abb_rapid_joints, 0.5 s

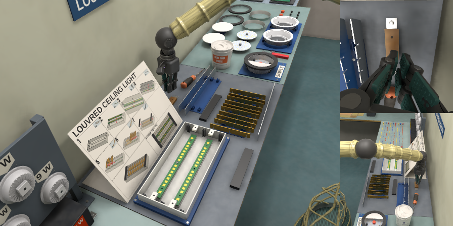R joints 107 25 47 73 -62 -62 -30, 915 -192 75, 1 0 -100, 91 -42 1, 7. Torso joints 606. Camera 515 742 812, 31 -69 -66, -94 -34 -8
MoveAbsJ [107.2,24.8,46.8,73.0,-62.1,-62.1,-30.1], vmax, fine, tool0;
g_MoveTo 7.2;
Set_torso [606.1];

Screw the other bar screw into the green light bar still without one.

MoveAbsJ [110.3,26.9,50.7,86.1,-67.7,-62.9,-55.3], vmax, fine, tool0;
g_MoveTo 0.0;
